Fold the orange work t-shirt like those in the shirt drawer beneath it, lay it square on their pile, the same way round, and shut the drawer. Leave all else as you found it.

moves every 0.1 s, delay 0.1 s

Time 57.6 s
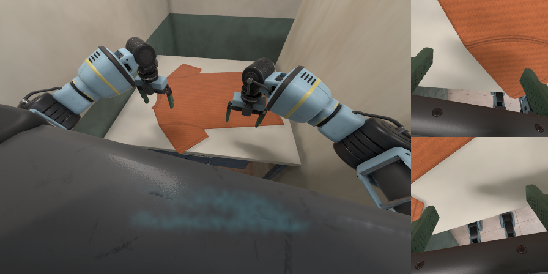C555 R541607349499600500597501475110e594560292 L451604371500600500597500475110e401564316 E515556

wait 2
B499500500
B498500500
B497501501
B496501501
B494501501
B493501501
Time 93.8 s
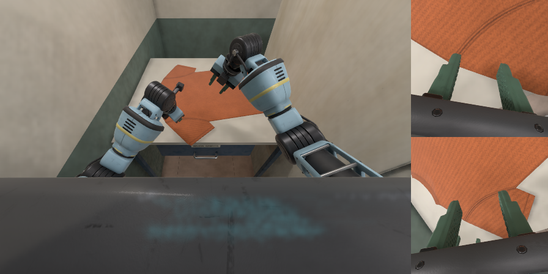C554 R514586385466586538579548463047e569576310 L468613368500588548571534438047e427599290 E500554

B554504500
B547504500
B538503500
B528503500
B517502500
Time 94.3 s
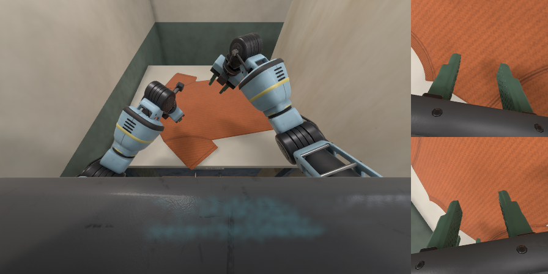C554 R514587385466586538579548462047e569576307 L468613368500588548571534438047e427599287 E500554

B507500500
hold
hold
hold
L499501501
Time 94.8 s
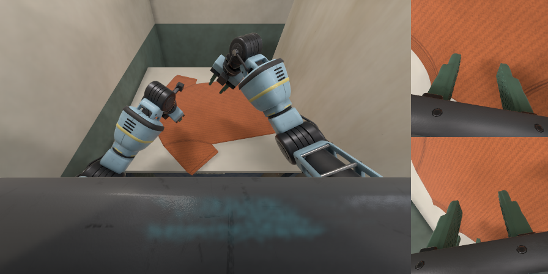C554 R514586385466586539579548463047e569576307 L468612368500588548571534438047e427599287 E500554

hold
hold
hold
hold
hold
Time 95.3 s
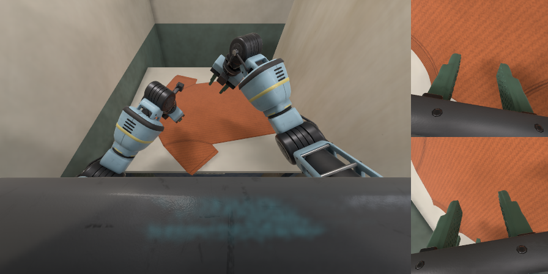C554 R514586385466586539579548463047e569576307 L468613368500588548571534438047e427599287 E500554

R518508497497505499500e518501498 L506503491498500500500
R536516494495509499500 L512506482495500500500
R545519492494511499500 L516507478494500501500
R544519492493511498500e529507491 L515506478495500501500
R543519492493511498500e531503492 L514507479495500501500
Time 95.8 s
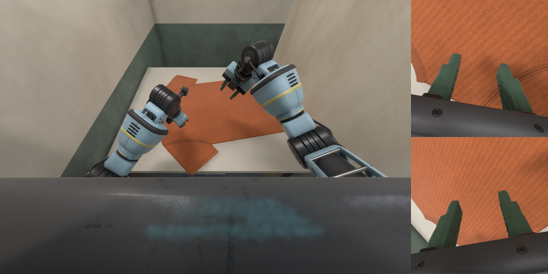C554 R531594383474590536573542447047e581579304 L473615359499591542571530436047e430601285 E500554

R542519492494511498500 L513507479494500501500
R543519492494511498500 L514506479494500501500
R543519492493511498500 L515506478494500500500
R543518492493511498500 L515507478494500500500
R542518492494512498500e517506488 L514507479494500501500
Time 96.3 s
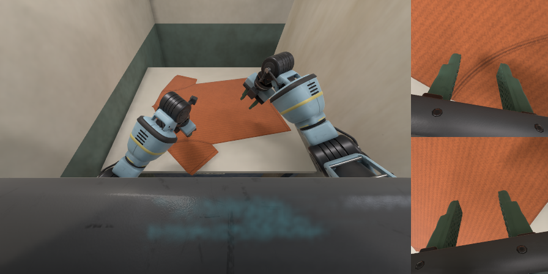C554 R554604378484594529562532428047e595581298 L482619348499595531570523433047e435604283 E500554

R542519492494512498500 L514507479494500501500
R542519492494511498500e523498489 L514506479495500500500
R543518492494511498500 L514506479495500500500e498497503
R543518492494511499500 L514506479494500501500e489490512
R542519491493511499500 L513507479494500501500e489489513
